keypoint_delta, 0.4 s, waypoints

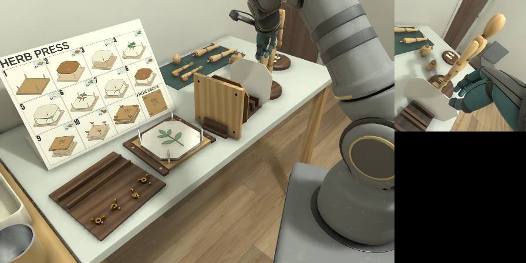R 180 400 879, -14 98 11, 61 0 79, 13, tips 13 26 104, 18 52 106, 3 52 105. Base. Camera 586, -2 61 79, 100 2 0

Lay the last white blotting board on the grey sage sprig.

R500536500502499504497499497t500500500i500499500 B500500500
